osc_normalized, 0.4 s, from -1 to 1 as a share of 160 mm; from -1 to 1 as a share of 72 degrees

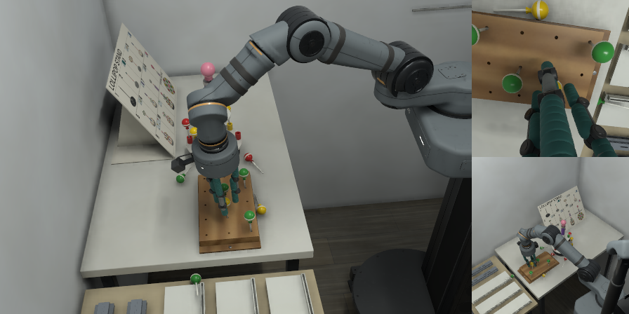R 621 173 84, -6 -11 -99, -84 54 -1, 36. Base. Camera 522 1007 906, 6 -77 -63, -100 -4 -4

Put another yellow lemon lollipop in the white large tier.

[0.000, 0.000, 0.000, 0.002, 0.003, 0.001, 0.74, 0.000, 0.000, 0.000]
